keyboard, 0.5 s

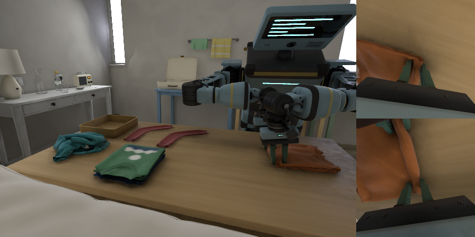R 377 335 769, 11 99 -13, -96 14 23, 23. L 353 335 643, 15 99 2, -96 14 22, 24. Base. Camera 354, 0 27 96, 100 0 0

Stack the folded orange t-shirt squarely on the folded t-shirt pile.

R> d4 r1 s1 x11 L> d5 s1 x12
